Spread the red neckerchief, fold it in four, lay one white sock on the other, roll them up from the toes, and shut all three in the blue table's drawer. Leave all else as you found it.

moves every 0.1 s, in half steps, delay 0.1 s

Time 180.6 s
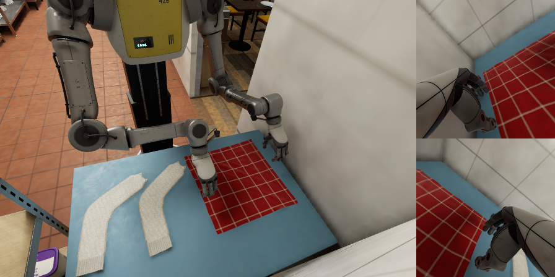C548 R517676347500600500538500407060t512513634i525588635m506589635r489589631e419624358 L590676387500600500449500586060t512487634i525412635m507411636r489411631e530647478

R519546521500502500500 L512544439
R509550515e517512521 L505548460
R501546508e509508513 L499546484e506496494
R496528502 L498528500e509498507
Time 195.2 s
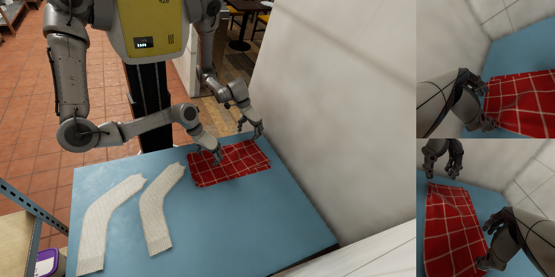C548 R516671378500600500591500458059t512513634i525588635m507589636r489589631e414616350 L564671415500600500417500556060t512487634i525411636m507411636r489411632e510648506

hold
hold
L498500500
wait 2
L498498500
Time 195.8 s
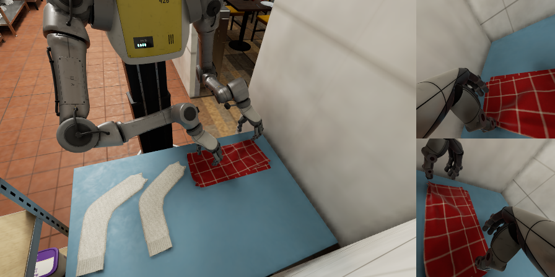C548 R516671378500600500591500458059t512513634i525588635m507589636r489589631e414616350 L564671415500600500417500556060t512487634i525411636m507411636r489411632e510648506

hold
R500498500500498500500
R512500497500490500500 L492502501500494500500e508500499
R526502494500480500500 L486506501500486500500e512498501
R539504491500472500500 L482508499500478500500e510500497
R547506489500468500500 L480510499500474500500e505502492
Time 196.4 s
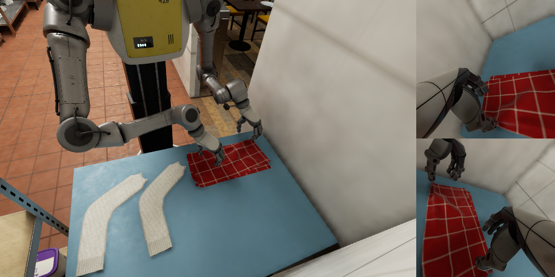C548 R520672377499600500594501467059t512513634i525588635m507589636r489589631e418613347 L562672415500600500414500551060t512487634i525411636m507411636r489411632e512647506

R551506488500466498500 L478512500500470500500e503502488
R551506490500464498500 L478514500500470500500e503502486
R550508495500464498500 L478514498500472500500e505504482
R550512499502464498500 L476514494500474500500e507504479
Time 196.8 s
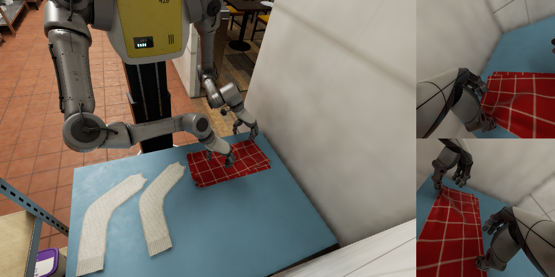C548 R531674375499600499600501491059t512513634i525588635m507589636r489589631e427605344 L558675414500600500405500532060t512487634i525411636m507411636r489411632e512648504

R548518505502464500500 L469520488500478500500e509504479
R549524509500462500500 L461528485500480500500e507504479
R545530515500462498500 L459532483500482500500e494506474
R543534519500464498500 L459530481500484502500e492506470
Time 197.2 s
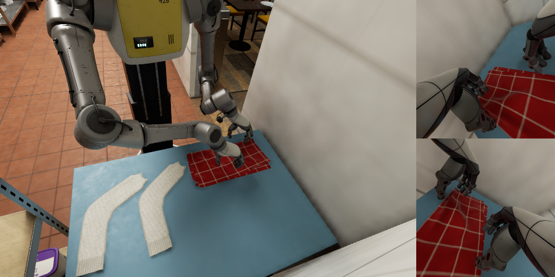C548 R541679376499600499598501518059t512513634i525588635m507589636r489589631e441597344 L552680412501600500401501516060t512487634i525411636m507411636r489411632e512649500

R540534521500466500500 L459528481500486502500e498504472
R537532519500468500500 L461528483500486500500e494504472
R531526516500474498500 L469524486500488500500
R523518512500482498500 L475518490500490500500
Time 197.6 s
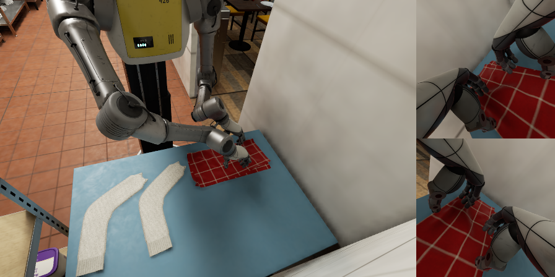C548 R550687380499600499591501542059t512513634i525588635m507589636r489589631e457588351 L544687407500600500400500504060t512487634i525411636m507411636r489411632e510650495

R511508507500490500500 L484508495
R502500502500496500500
hold
hold
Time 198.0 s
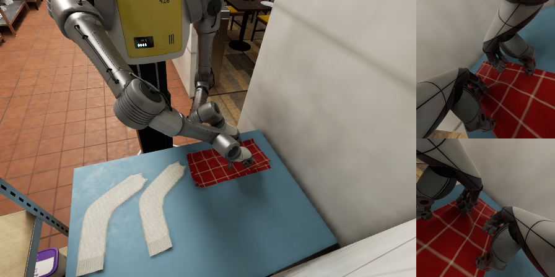C548 R552689381500600500589500546059t512513634i525588635m507589636r489589631e463585353 L542688407501600500400501502060t512487634i525411636m507411636r489411632e508650494

hold
hold
R494498504
R494496504
hold
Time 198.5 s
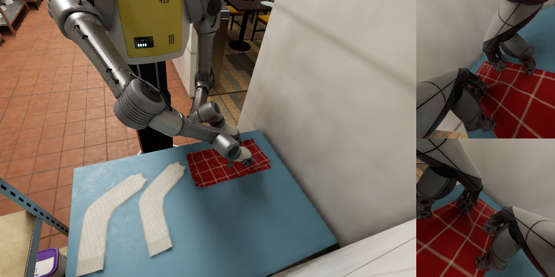C548 R552688381500600499589501546059t512513634i525588635m507589636r489589631e462585353 L542688407500600500400500502060t512487634i525411636m507411636r489411632e508650494

hold
hold
R496514502 L498516500
R496530502 L496532500500500502500
R498534504e505528520 L496538500
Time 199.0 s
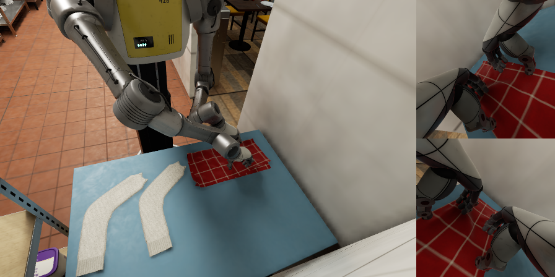C548 R552691381500600500589501546059t512513634i525588635m507589636r489589631e463587355 L542690407500600500400500502060t512487634i525411636m507411636r489411632e508650494

R498526502502500498500e501528516 L496530500
R496516502 L498516500
hold
hold
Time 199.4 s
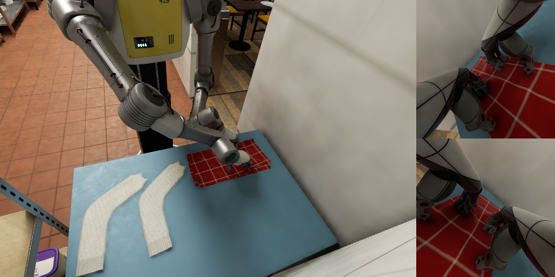C548 R552695381501600501588499547059t512513634i525588635m507588635r489589631e463590357 L542695406500600500400500502060t512487634i525411635m507411635r489411632e507650495

hold
Rm499501500 L498502500
Rt500502500i500498500m499498500r500498500 Lt500497500i500502500m500502500r500502500
Rt501505500i500495500m500495500r500495500 Lt501495500i500505500m500505500r500505500
R496504502e496510502 Lt501495500
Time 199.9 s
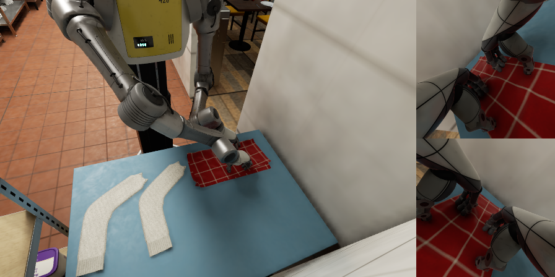C548 R552695381501600501588499547057t513514634i525587635m506587635r489587631e463590357 L542695406500600500400500502057t513485634i525412635m507413635r489413632e508650494

Rt501505500i500495500m500495500r500495500e494512502 Lt501496500i500505500m500505500r500505500
Rt501504500i500495500m500495500r500495500 Lt501496500i500505500m500505500r500506500
Ri500495500r500495500 Lt501496500i500505500m500505500
Rt501504500i500495500m500496500r500495500 Lt501496500i500505500m500505500r500506500
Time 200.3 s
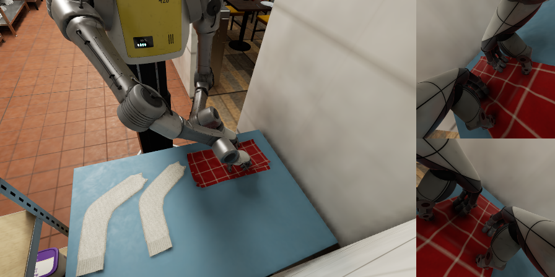C548 R553695381501600501588499547048t513517634i525582635m507581635r489581631e462591357 L542695406500600500400500502047t513481634i525417635m507419635r489420632e508650494

R494504500t501504500i500495500m500496500r500495500 Lt501495500i500505500m500505500r500506500
Ri500495500m500496500r500495500 Lt501495500i499505500m500505500r500506500
Rt501504500i499495500m500496500r500495500 Lt501495500i499505500m500505500r500506499
Rt501504500i499495500m500496500r500495500 Lt501495500i499506500m500505500r500506499
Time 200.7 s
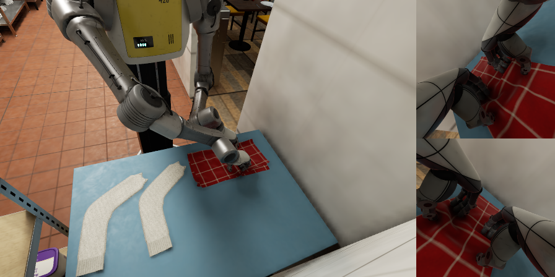C548 R552695381501600501588499547040t514521634i525577636m507576635r489574631e462591357 L542695406500600500400500502035t514475634i525421636m507426635r489428631e508650494

Ri499495500m500496501r500495500 Lt501495500i500506500m500505500r500506500
Rt501504501i500494500m500496501r500495500 Lt501495500i500506500m500505500
Ri500494500m500495500r500495500 Lt501495500i500506500m500505500r500505500
Rt501505500i500494500m500495500r500495500 Lt501495500i500507500m500505500r500506500
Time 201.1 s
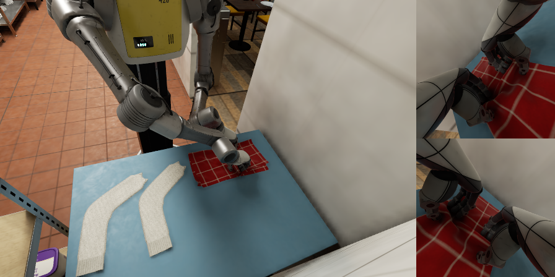C548 R552695381501600501588499547032t514523634i525572636m507571636r489568631e462591357 L542695406500600500400500502026t515470635i525425636m507431635r489433632e508650494

Rt501506500i500494500m500494500r500495500 Lt501495500i499507500m500505500r500506500
Rt501506500i500494500m500495500r500495500 Lt501495500i499508499m500505500r500505500
Rt501506500i500494500m500495500r500495500 Lt501495500i499508499m500505500r500506500
Rt501506500i499493500m500495500r500495500 Lt501495500i500508499m500505500r500506500
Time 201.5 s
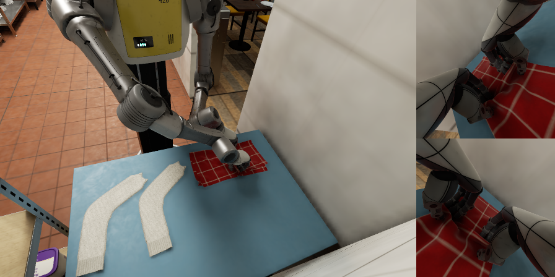C548 R552695382501600501588499547021t515528634i526566636m507565635r489562631e462591357 L542695406500600500400500502014t516465635i525431636m507437635r489440632e508650494

Rt501506500i499493500m500495500r500495500 Lt501495500i500507500m500505500r500506500
Rt501506500i499492499m500494500r500495500 Lt501494500i499501500m500505500r500506500
Rt501506500i500492499m500494500r500495500 Lt501494500i499500499m500506500
Rt501506500i500498499m500494500r500495500 Lt501494500m500506500
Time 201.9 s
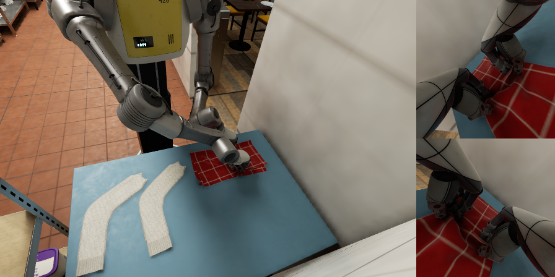C548 R552695382501600501588499547009t516534635i525559636m507558636r489556631e462591357 L542695406500600500400500502006t517460635i525434636m507442636r489447632e508650494

Rt501507499m500494499r500495500 Lt501493499m500507499
Rt501507499m500495499r500497500 Lt501491499m500501499
Rt501507500 Lt501492497i500503499m499504498r500498500
Rt500503500i499499500m500499500 Lt502486495i499506498m499506497
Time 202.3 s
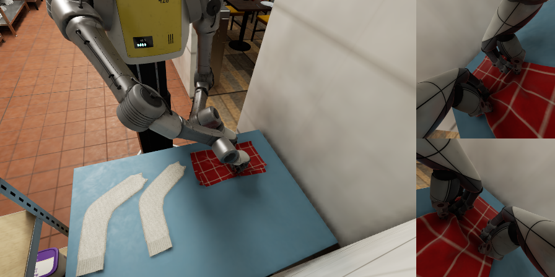C548 R552695381500600501589499547002t516538635i525559635m507553636r489551632e462591357 L542695406500600500400500502002t517457636i525434635m507443637r489448632e508650494

Rt501510497i499494498m499497498 Lt502481493i499509498m499509497
Rt502516494i498490497m499493497 Lt502481493i499508498
Rt502519493i498490496 Lt502481493
Rt502518494i498491497 Lt502481493
Rt502519494 Lt502481493
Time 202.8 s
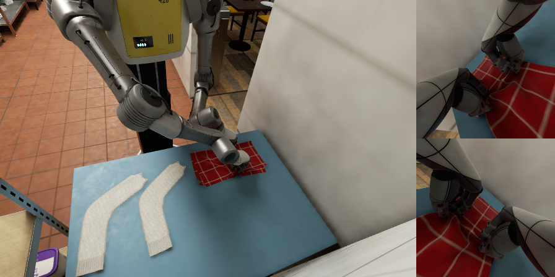C548 R552695381500600500588499547000t517539635i524556635m507553636r489551632e462591357 L542695406500600500400500502000t517457635i525437635m507444637r489446632e508650494

Rt502519494 Lt502481493
Rt502519494 Lt502481493
Rt502519494m499493497 Lt502481493
Rt502519494 Lt502481493
Rt502519494 Lt502481493
Rt502519494 Lt502481493
Rt502519493 Lt502481493
Rt502519493 Lt502481493
Rt502519493 Lt502481493
Rt502519494 Lt502481493
Rt502519494 Lt502481493
Rt502519494 Lt502481493
Rt502519493 Lt502481493
Rt502519493 Lt502481493
Rt502519494 Lt502481493
Rt502519494 Lt502481493
Rt502519494 Lt502481493
Rt502519493 Lt502481493
Rt502519493 Lt502481493
Rt502519494 Lt502481493
Rt502519494 Lt502481493
Rt502519494 Lt502481493
Rt502519493 Lt502481493
Rt502519493 Lt502481493
Rt502519494 Lt502481493
Rt502519494 Lt502481493
Rt502519494 Lt502481493
R496500502t502519493 L498498502t502481493
R496476502t502519493 L498476502t502481493
R496450502t502519494 L498450502t502481493e506500494
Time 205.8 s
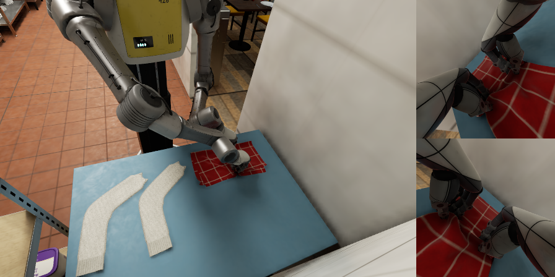C548 R552694381500600500588500547000t517539635i524556635m507553636r489551632e462591355 L542693406499600500400499502000t517456635i525437635m507443637r489446632e507650494

R496428500t502519494 L498430500t502481493e507500487
R494422502500500500500t502519494 L496424500t502482493e507502481
R494422502t502519493 L496424500t502482493m499509495e504502476
R496432502t502519493i499491496 L498432500t502482493i499507497e504502474
